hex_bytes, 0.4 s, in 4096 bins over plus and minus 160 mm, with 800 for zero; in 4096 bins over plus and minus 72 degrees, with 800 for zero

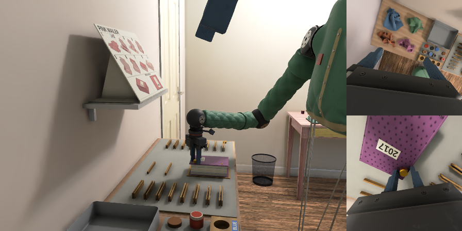R 102 488 1272, 0 100 0, 53 0 -85, 33. L 37 -31 286, -36 93 1, 5 0 100, 110. Base. Camera 573, 0 21 98, 100 1 0

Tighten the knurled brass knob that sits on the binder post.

7FF7FE7FD7FB7FF320B3D800800800800800800000800800800
